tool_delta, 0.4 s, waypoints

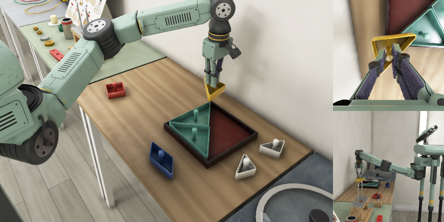R 155 511 816, 0 100 1, -78 0 -63, 13. Base. Camera 635, -1 62 78, 100 1 0

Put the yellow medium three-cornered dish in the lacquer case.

R648535510499501518487 B500500500
